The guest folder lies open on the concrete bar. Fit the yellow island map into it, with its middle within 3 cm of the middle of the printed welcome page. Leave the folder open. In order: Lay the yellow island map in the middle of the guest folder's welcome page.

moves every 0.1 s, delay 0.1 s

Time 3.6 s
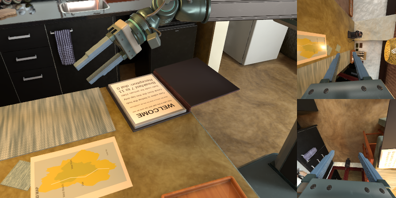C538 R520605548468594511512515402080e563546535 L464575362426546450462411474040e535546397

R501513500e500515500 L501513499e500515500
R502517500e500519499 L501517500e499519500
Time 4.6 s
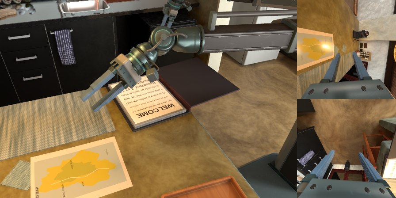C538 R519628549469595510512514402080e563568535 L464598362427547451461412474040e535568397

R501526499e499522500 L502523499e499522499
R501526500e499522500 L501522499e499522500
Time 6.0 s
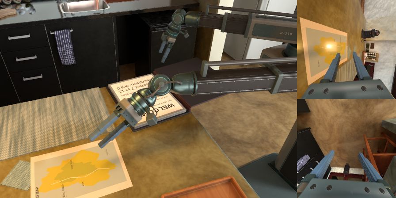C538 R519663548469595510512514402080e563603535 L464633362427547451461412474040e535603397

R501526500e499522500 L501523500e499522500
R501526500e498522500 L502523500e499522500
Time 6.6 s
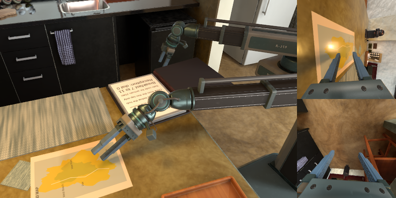C538 R520678548468594510511515402080e563618535 L464648361426546450462411474040e535618397

R501508500e501511500 L502507500e500511500
R502502500e500504500 L501501500e499504500
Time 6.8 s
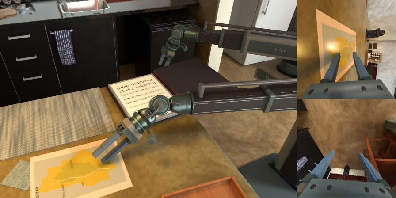C538 R520680549468594511511515402080e563621535 L464650362426545450462411475039e536621397

L501500499
hold
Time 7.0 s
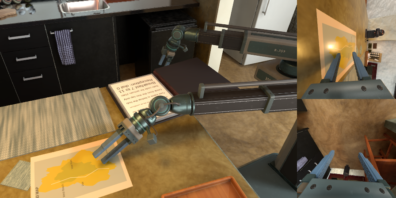C538 R520680549468594511511515402080e563621535 L464650362426545450463411475039e536621397

hold
L506500498
L511500497
L515500496500499500500
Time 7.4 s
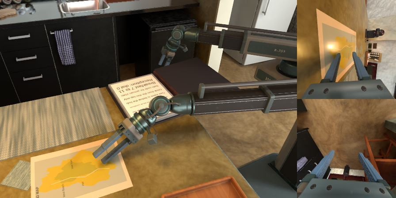C538 R520680549468594511511515402080e563621535 L465650362426545450463411475039e537621397

L517500496
L514500496
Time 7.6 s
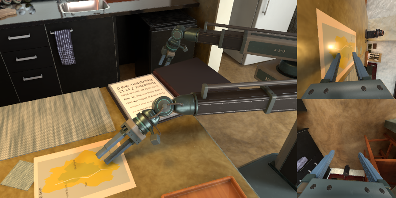C538 R520680549468594511511515402080e563621535 L468650361426545450463411475039e540621397

L511500497
hold
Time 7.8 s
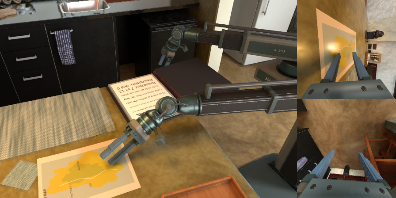C538 R520680549468594511511515402080e563621535 L471650360426545450463411475039e542621397

hold
hold
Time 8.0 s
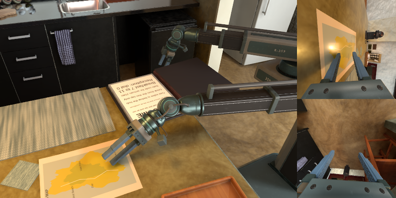C538 R520680549468594511511515402080e563621535 L471650360426545450463411475039e543621397

L509500498501499499500
L517501496
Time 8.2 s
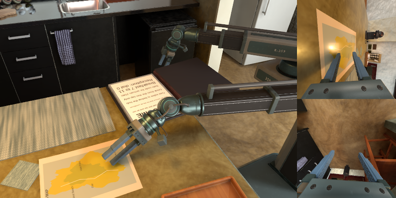C538 R520680549468594511511515402080e563621535 L472650360426545450463411475039e543621397

L528501496501499499500
L536501498501498499500
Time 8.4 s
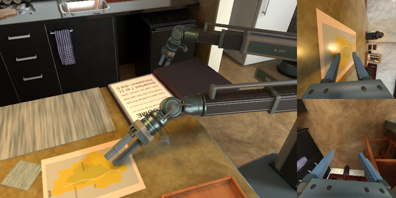C538 R520680549468594511511515402080e563621535 L476650360427545449463411474038e548621396

L545501503
L550501507500498499500
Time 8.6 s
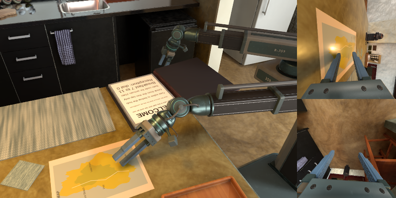C538 R520680549468594511511515402080e563621535 L484650360427545448463411474038e557621397

L552501512501498499500
L551501515501498500500
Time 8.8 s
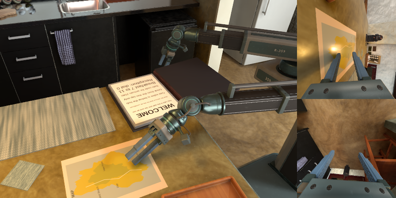C538 R520680549468594511511515402080e563621535 L494650362428545447463411474038e567621400

L551501519501498499500
L551501521500498499500
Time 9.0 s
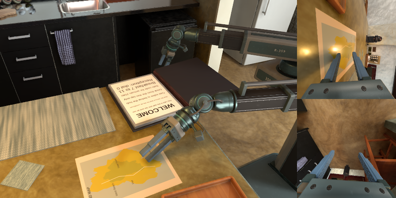C538 R520680549468594511511515402080e563621535 L504650366428545447464411473039e577621404

L552501522501498499500
L552501524501498499500
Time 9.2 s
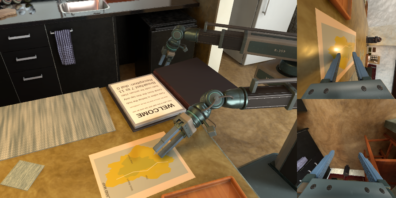C538 R520680549468594511511515402080e563621535 L515650371429545446464411473039e587621409

L551501524501498499500
L550501525501498499500
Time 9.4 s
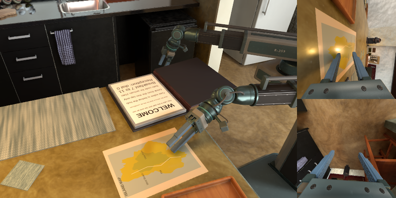C538 R520680549468594511511515402080e563621535 L525650376430545445464411472039e597621414

L547501523501498499500
L543501521
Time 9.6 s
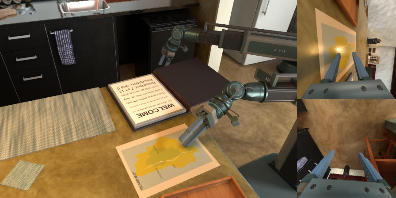C538 R520680549468594511511515402080e563621535 L535650382430545444465411472039e606621419

L536501517501499499500
L529501513
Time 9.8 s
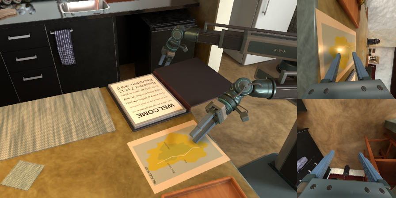C538 R520680549468594511511515402080e563621535 L543650386431545444465411472039e613621422

L521501509501499499500
L514500506501499500500
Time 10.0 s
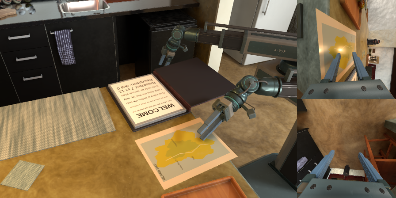C538 R520680549468594511511515402080e563621535 L548650389431545443465411472039e618621424

L508494503498499502500
L508488504495500504500
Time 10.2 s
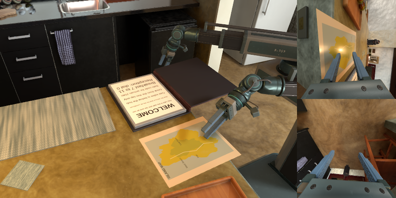C538 R520680549468594511511515402080e563621535 L551649390431545443466411471040e619621426

L519489510495501503500
L532493516496501501500
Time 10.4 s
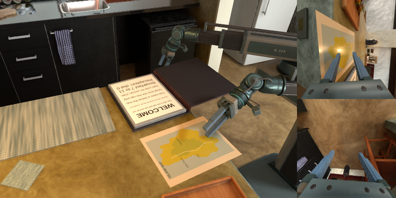C538 R520680549468594511511515402080e563621535 L552647391430540441468409475040e623621428

L538499518498501498500
L536505517499501495500
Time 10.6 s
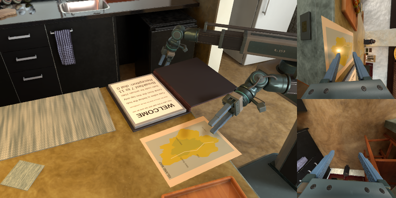C538 R520680549468594511511515402080e563621535 L560646395430539441468408478040e631621431

L525512512500501492500
L512517506502501490500
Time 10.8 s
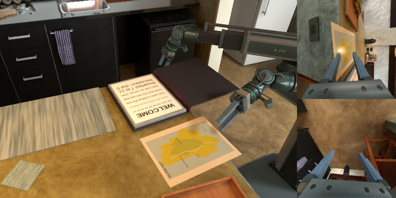C538 R520680549468594511511515402080e563621535 L567648399431542441463410478040e636621433

L500518500503500490500
L493517496504500491500
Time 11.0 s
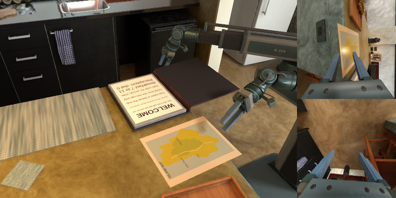C538 R520680549468594511511515402080e563621535 L568652400434548442456413477040e634621433

L487512493503500494500
L484506491502500496500
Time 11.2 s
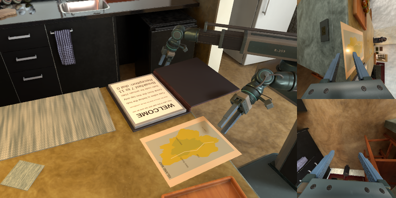C538 R520680549468594511511515402080e563621535 L566655399437554444451417475040e629621431

L483500490500500500500
L484494491499500503500
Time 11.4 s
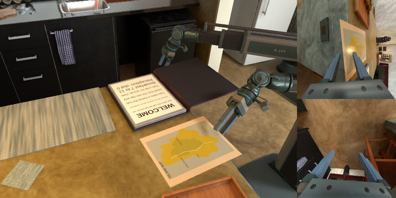C538 R520680549468594511511515402080e563621535 L562656397438556444449418474040e625621429

L491488495497500506500
L498484498497500507500
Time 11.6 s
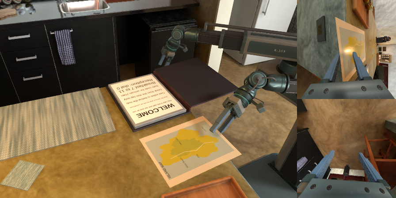C538 R520680549468594511511515402080e563621535 L559655395437553444452416475040e624621429

L501488499497500505500
L501494499499500502500
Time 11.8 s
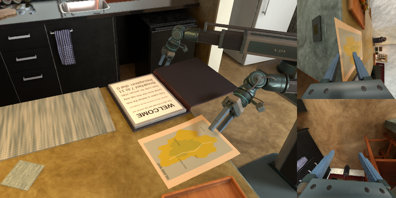C538 R520680549468594511511515402080e563621535 L559652395434548442456413477040e625621429

hold
hold
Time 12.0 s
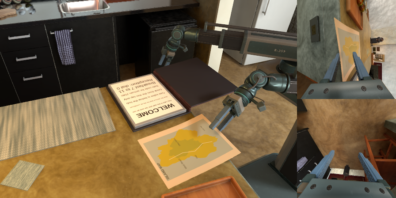C538 R520680549468594511511515402080e563621535 L558651395434548442457413477040e625621429

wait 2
L502499500
L503498499
L502498499
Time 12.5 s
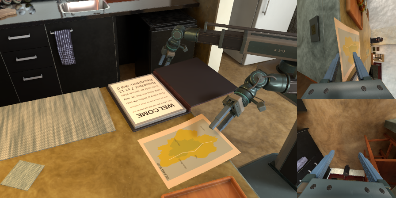C538 R520680549468594511511515402080e563621535 L559651395434548442457413477040e626621429

hold
hold
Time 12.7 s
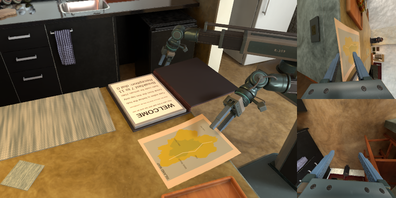C538 R520680549468594511511515402080e563621535 L559651395434548442457413478040e626621429

L501499500500500500460
hold
hold
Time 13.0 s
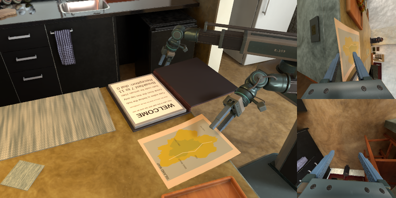C538 R520680549468594511511515402080e563621535 L559651395434548442457413478036e625621429

hold
hold
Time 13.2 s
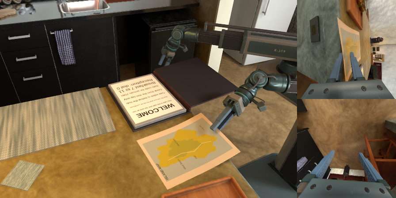C538 R520680549468594511511515402080e563621535 L559651395434548442457413478002e625621429

hold
hold
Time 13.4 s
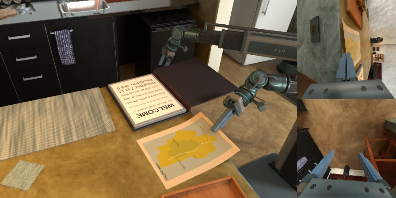C538 R520680549468594511511515402080e563621535 L559651395434548442457413478002e625621429

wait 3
L500493494499503503500
L499486488497506506500
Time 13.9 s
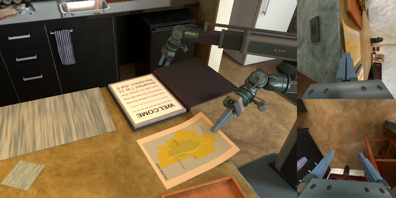C538 R520680549468594511511515402080e563621535 L558651395433547442457413478002e626621428

L498480482496508509500
L496475479496509512500
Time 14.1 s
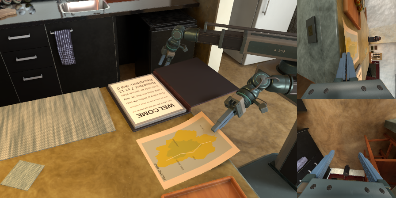C538 R520680549468594511511515402080e563621535 L558648392428542445460410482002e629621424

L495471476496510514500
L494468475495511515500
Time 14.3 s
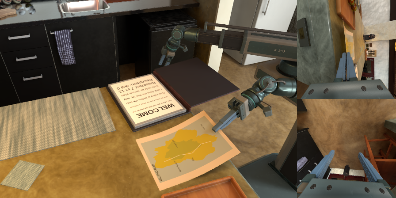C538 R520680549468594511511515402080e563621535 L556641386419532450470405489002e632621418

L493466474495511515500
L492465475496511516500
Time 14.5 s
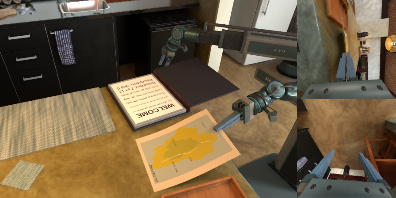C538 R520680549468594511511515402080e563621535 L555636382414524455477403493002e635621411

L492465478497512516500
L492465481498512516500
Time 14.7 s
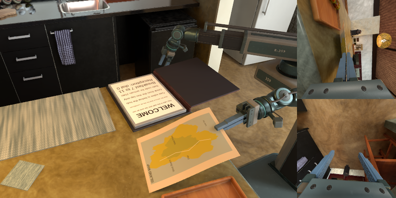C538 R520680549468594511511515402080e563621535 L553629376409513462487401497002e636621404

L491466486499512515500
L490468492499513515500
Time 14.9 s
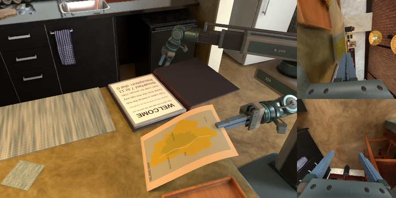C538 R520680548468594511511515402080e563621535 L551623373405502470498400499002e635621398

L488470499500514513500
L485472508501515513500
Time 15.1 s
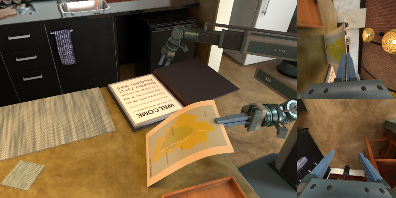C538 R520680549468594511511515402080e563621535 L549617372402492479508400500002e633621392

L481476519501517511500
L479480526501517509500
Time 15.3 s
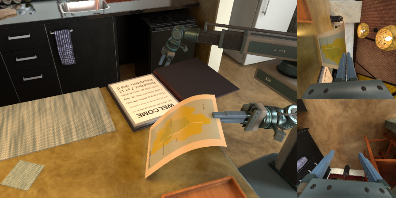C538 R520680548468594511511515402080e563621535 L544610375402482494518402497002e629621389

L477483533502518507500
L476486537502519506500
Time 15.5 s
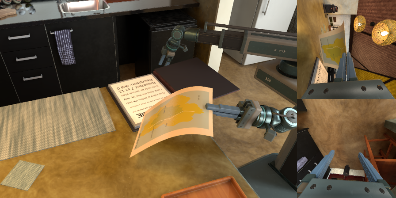C538 R520680548468594511511515402080e563621535 L540608380402478503522403494002e623621388

L475490541501519504500
L475493542501519503500
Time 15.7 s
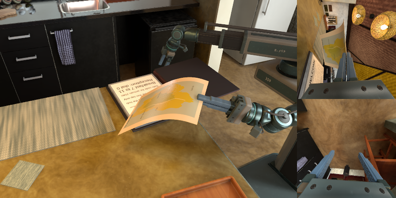C538 R520680548468594511511515402080e563621535 L534605388405474516524403490002e615621387

L476495544501519502500
L476497544500519501500
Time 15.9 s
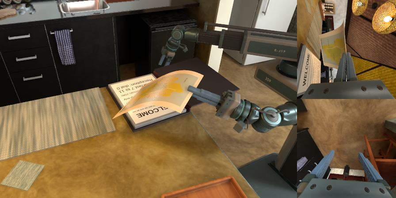C538 R520680548468594511511515402080e563621535 L528604398408473529524404486002e607621388

L477500543499520499500
L478503541499520498500
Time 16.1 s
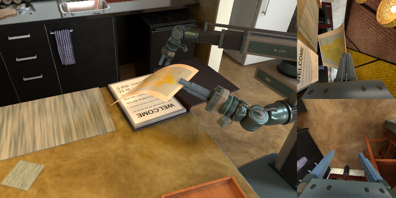C538 R520680548468594511511515402080e563621535 L522604407413473542522404483002e598621389

L481507536497519497500
L483510533495518497500
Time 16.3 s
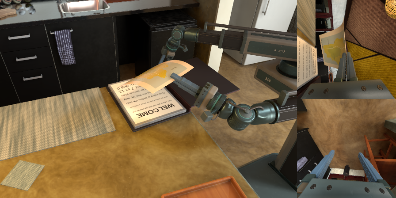C538 R520680548468594511511515402080e563621535 L517606416420475554518403481002e590621389

L486515526493517496500
L489519518492515495500
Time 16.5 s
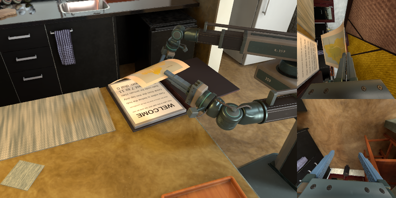C538 R520680548468594511511515402080e563621535 L512610423429481568511402484002e581621388

L493525507489511493500
L496530498487507493500
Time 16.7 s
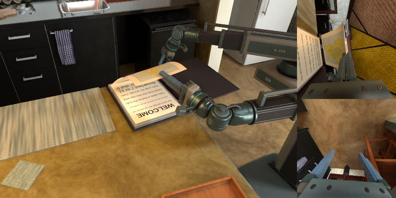C538 R520680548468594511511515402080e563621535 L511613426434487574507401488002e576621386

L500534492485504492500
L502537489484502492500
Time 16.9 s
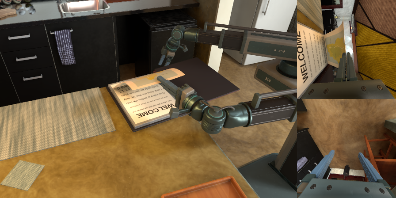C538 R520680548468594511511515402080e563621535 L510622424437501578500400501002e574621383

L502538490483501492500
L502538493483500492500
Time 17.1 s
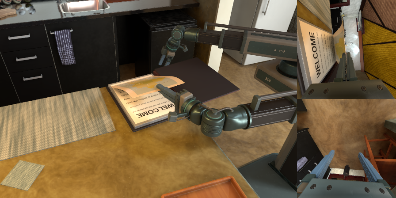C538 R520680548468594511511515402080e563621535 L510630422438514577494401513002e573621382

L502536496484500493500
L503531498485500494500
